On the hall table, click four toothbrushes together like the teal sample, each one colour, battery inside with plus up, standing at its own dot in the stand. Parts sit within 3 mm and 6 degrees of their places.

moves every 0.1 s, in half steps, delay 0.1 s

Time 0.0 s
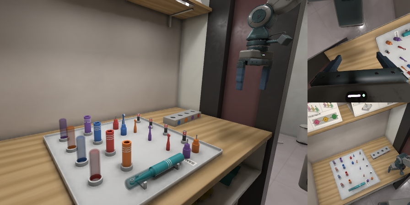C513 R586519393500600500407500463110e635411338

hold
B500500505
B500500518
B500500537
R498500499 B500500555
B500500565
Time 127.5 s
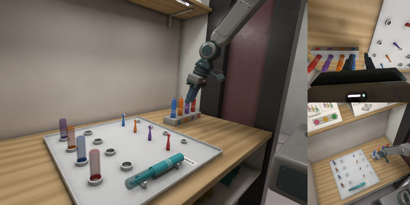C513 R540540431474595518438498422033e603420381

R464520398502482504500
R464522398502480504500
R464522398503480505500
R465522396505480504500
R464520398505480504500
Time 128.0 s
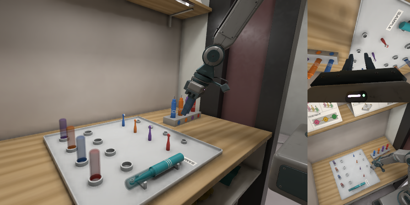C513 R531546404467593516452498412033e595419371

R466520407503480505500
R471522420502480504500
R474526435502486504500
R474530451
R481530473500498500500
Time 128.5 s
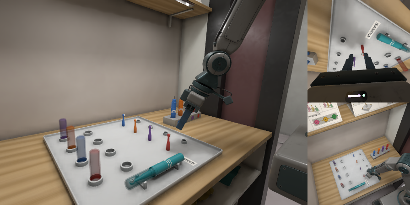C513 R522553380461591513468500405033e584420359

R487524494
R495514503
hold
hold
hold
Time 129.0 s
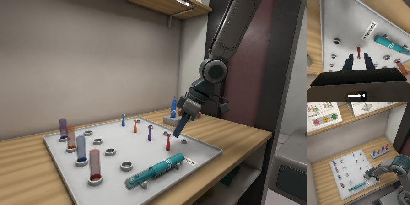C513 R519557378461591513468500405033e577423357

hold
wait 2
R496512502
R489526504
R483540504
R482544506
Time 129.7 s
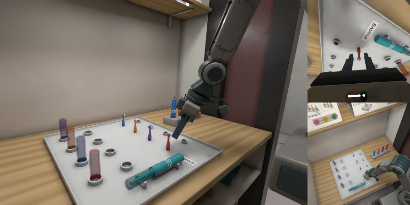C513 R518559378461591513468500405033e574425357

R482544506
R482540506
R488532505
R492520503
R496510502
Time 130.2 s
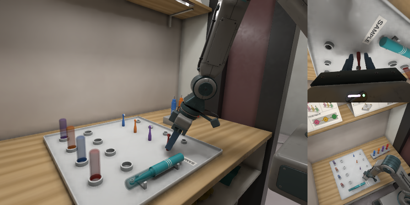C513 R514569380461591513468500405033e564433359

hold
hold
R502498501500500500467
hold
hold
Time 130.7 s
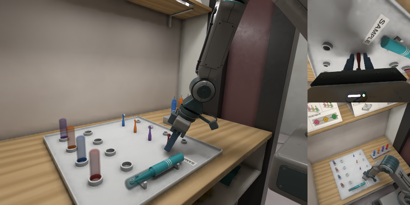C513 R513571380461591513468500405012e562434360

hold
hold
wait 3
R500482500
R502460501
R508438512
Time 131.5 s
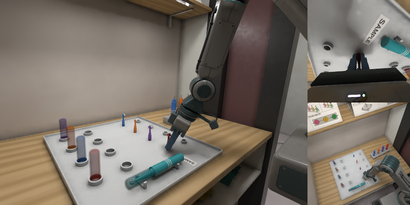C513 R513570380461591513468500405012e564433360

R514432530500502500500
R524440555500510500500
R532456576500518500500
R539466589500520500500
R541470596500520500500
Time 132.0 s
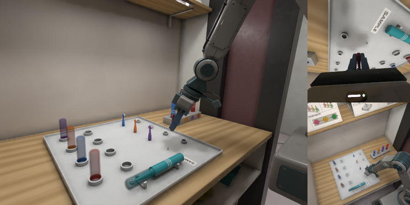C513 R518555390462591515462500408012e579424364

R543470598500520500500
R543472598500520500500
R541472599500518500500
R541472599500518500500
R544470599500518500500
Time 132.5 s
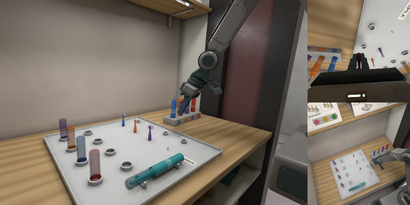C513 R529547416465591522446500416012e592421376

R543470598500520500500
R543470598500520500500
R543472598501520498500e536506531
R543472598501518498500e534508532
R544470599500518500500e528510529
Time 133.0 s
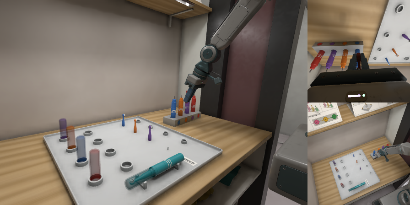C513 R540540441470591527433500426012e603422385

R543470598500520500500e522510527
R543470598502520501500e518512528
R543472598502520501500
R544472596500520500500
R538474588500522500500
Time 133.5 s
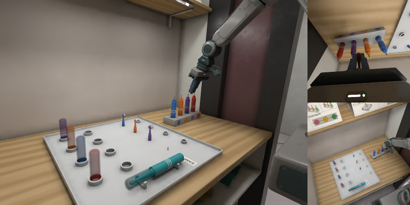C513 R552532467475591532421499439012e609425392

R534480577501522498500
R529492565503514500500
R522502554
R514512533
R505518512500500500500
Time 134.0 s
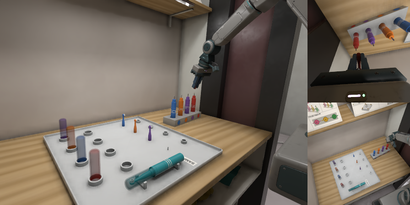C513 R560529485480591536413500450012e610429399

R500514500
hold
hold
hold
hold
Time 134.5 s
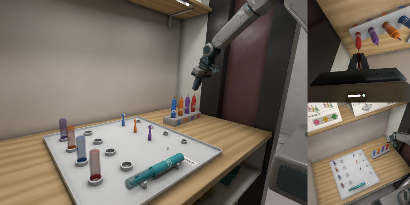C513 R561531488480591536413500450012e610431401

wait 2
R499510502
R497518503
R499522502
R500520500
R501520498
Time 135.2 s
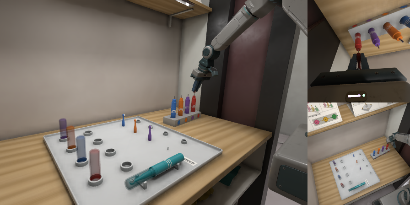C513 R561535488480591536413500450012e610432403

R500520500
R500526500
R500530500
hold
hold
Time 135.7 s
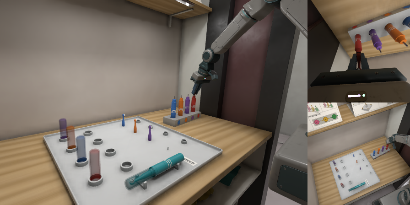C513 R561539488479591536413500450012e609433404

R500512500
hold
R498510499
R498502499
R500494500
R500488500
R500484500
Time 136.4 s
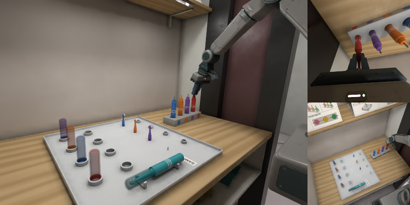C513 R561539488480591536413500450012e609434404

hold
R500496500
hold
hold
hold
R500506500
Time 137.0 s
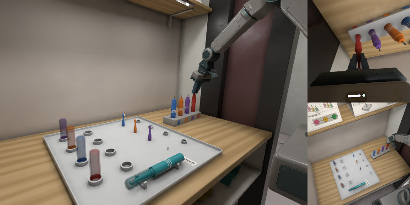C513 R561537488480591536413500450012e609433404

R500512500
R500512500
R500508500
hold
R498502499500500500517
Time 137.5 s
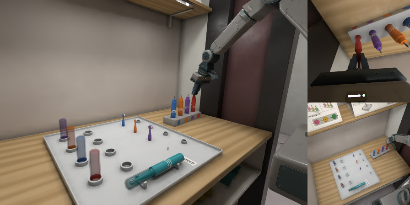C513 R561539488480591536413500450012e609434405

hold
R500502500
hold
hold
hold
R500480500
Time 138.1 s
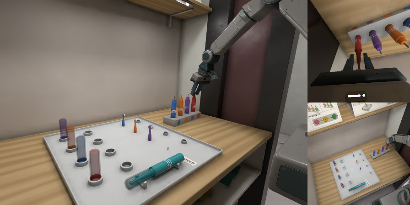C513 R561540488480591536413500450029e608434405

R500456500
R500428500
R500416497
R493422486
R482440469
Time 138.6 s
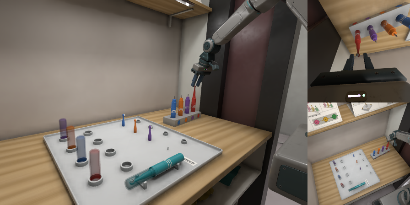C513 R561525487480591536413500451029e610429400

R465468443498496499500
R453494423500490500504
R447516412500480500500
R447528409500474500500
R445534408498474499500
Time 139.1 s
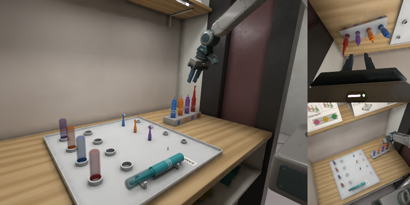C513 R550521470476591534418500442033e609423389

R445538408499478502500
R444538409499480502500
R445538408500482500500
R445538408500482500500
R445538408500482500500
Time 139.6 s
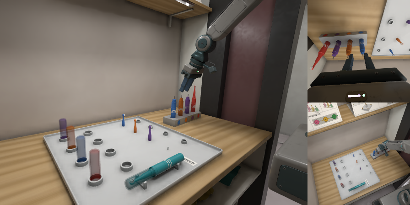C513 R537529448471591529430500429033e604421383

R445538410498482499500
R445538410500482500500
R445540408500482500500
R446538406500480500500
R447538409500476500500
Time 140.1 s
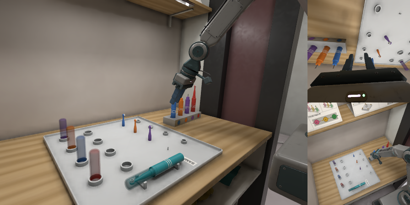C513 R521541422467591523444500417033e593422378

R447540412499474502500
R447540417499478502500
R451538426500486500500
R459536438
R465534454500498500500
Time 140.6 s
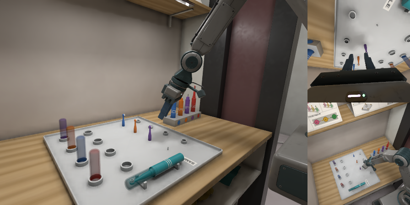C513 R507551400463591517459500409033e580426372

R477528478
R487524494
R494514500
hold
hold
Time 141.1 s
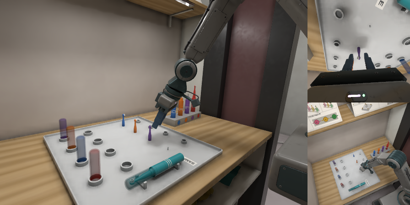C513 R503557396463591517459500409033e571430368

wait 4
R495512503
R488526505
R483538507
R482544508
R482544508
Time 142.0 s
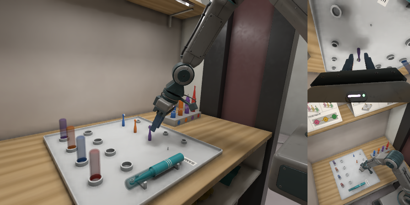C513 R501562397463591516460500409033e567433369

R483542507
R488530505
R492520503
R496510505
hold
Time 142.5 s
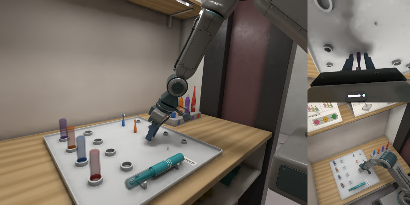C513 R497570399463591517460500409033e559440371

hold
R501498498500500500467
hold
hold
hold
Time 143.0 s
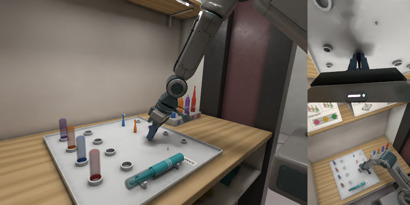C513 R497571399463591517459500409011e559441371

hold
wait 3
R502482501
R503460503
R508440512
R517430526
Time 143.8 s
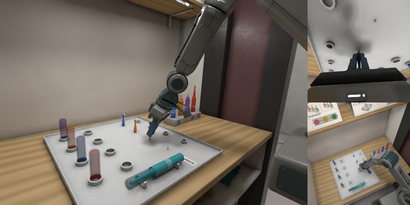C513 R497566399463591517459500409012e562438371

R532430549
R544436565e584468556
R551446576498512499500e576474547
R553452580500524500500
R553456580500528500500
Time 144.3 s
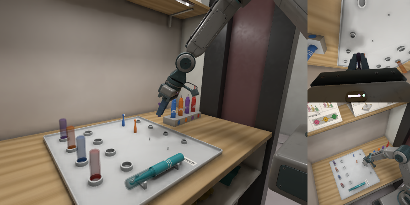C513 R507549414464591518454500411012e580429380

R556458582500530500500
R559462588500528500500
R559462588500526500500
R557464587500524500500
R559464588500524500500
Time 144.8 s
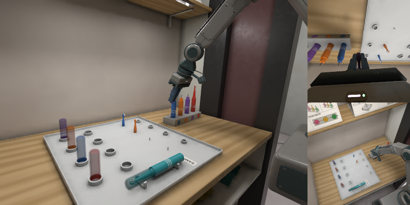C513 R521540434469591526436500423012e592425383

R559466588500526500500
R559468588500528500500
R559470585500532500500
R556474582500532500500
R554478581501522498500
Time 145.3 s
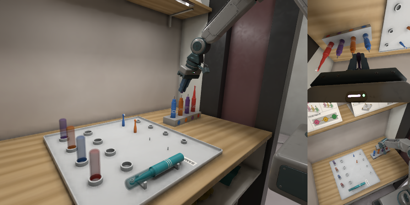C513 R537530459477591533417499444012e599424387

R551484576501510498500
R546496566
R535506551
R519516530502500501500
R505520512
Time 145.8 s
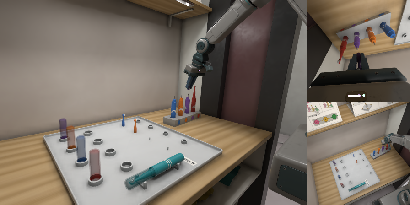C513 R549529476480591535413500450012e603427393

R502514501
hold
hold
hold
hold
hold
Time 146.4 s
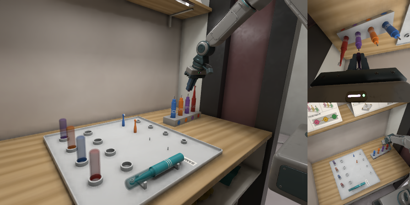C513 R549531476479591536413500450012e603428395

hold
R497510500
R496520502
R499524502
R500520500
R501518498
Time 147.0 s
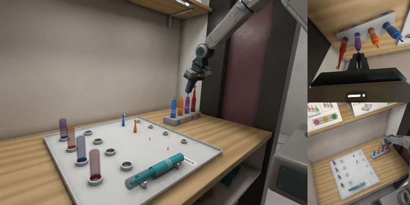C513 R549535476479591536413500450012e602429396

R500520500
R500526500
R500530500
R501524498
hold
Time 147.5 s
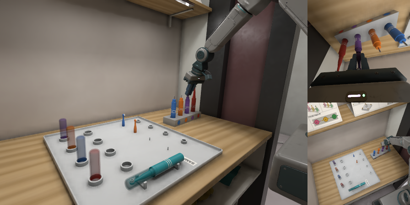C513 R549539476479591536413500450012e601430398

hold
R500502500
R500494500
R499488502
R500484500
hold
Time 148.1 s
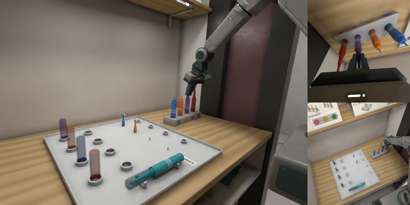C513 R549538477479591536413500450012e601430398

R500496500
hold
hold
hold
R500506500
R500512500
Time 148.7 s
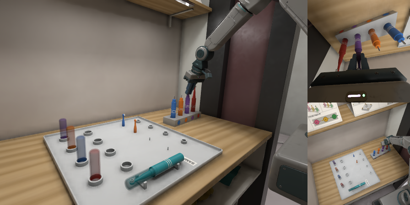C513 R549537476479591536413500450012e601430397

R500512500
R500510500
hold
R501502498500500500517
hold
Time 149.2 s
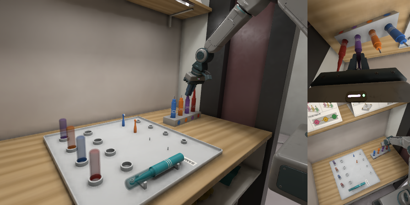C513 R549539477479591536413500450012e601431398

R500502500
hold
hold
hold
R500480500
R500456500
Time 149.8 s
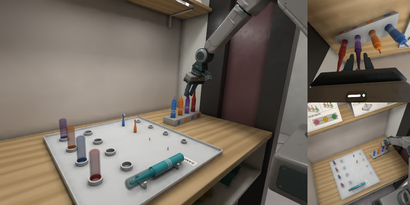C513 R549539476479591536413500450029e601431398

R500426500
R498414496
R489422488
R474444472
R452478451498492499500e494488476
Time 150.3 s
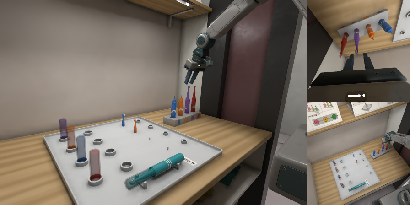C513 R548522476479591536413500450029e604425391

R436506434498484499504e487494484
R428528424500478500500
R425538422500474500500
R425544422500474500500
R425546422500478500500
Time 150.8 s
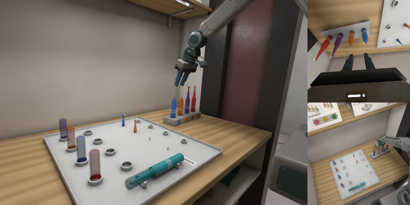C513 R530525457474591531423500436033e600424387

R426548423500480500500
R425548422500480500500
R426548423499480502500
R426548423499478502500
R426548423500476500500
